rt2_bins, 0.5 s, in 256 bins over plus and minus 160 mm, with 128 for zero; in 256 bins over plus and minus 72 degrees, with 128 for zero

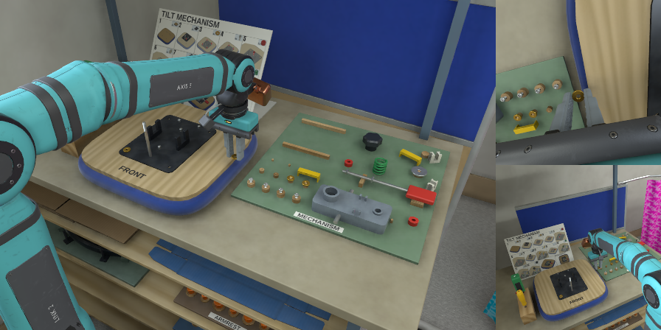R 422 -404 93, -1 0 -100, 69 72 -1, 19. Base. Camera -415 -235 739, 76 -18 -63, -25 -97 -1

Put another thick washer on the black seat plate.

0 144 215 127 128 127 127 218 128 128 128
